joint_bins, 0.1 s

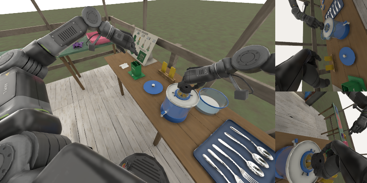R joints -52 147 54 101 -37 35 107, 486 -50 241, 36 7 -93, -22 98 -1, 32, tips 15 13 124, 15 76 125, 6 45 62, -10 43 56, -22 42 51. L joints 105 65 -83 91 118 -62 -80, 550 288 331, 60 -3 -80, 4 100 0, 45, tips 15 -6 125, 15 -87 126, 6 -44 74, -10 -41 65, -22 -39 60. Torso joints 268. Base. Head 24 45. Camera 98 35 576, 60 29 -75, 40 -91 -2

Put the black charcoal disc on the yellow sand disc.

127 128 128 128 127 128 128 43 128 128 128 128 128 128 128 128 128 128 128 128 128 128 128 128 128 128 128 128 128 128 118 128 128 128 128 128 128 128 128 128 128 128 128 128 128 128 127 128 128 128 128 128
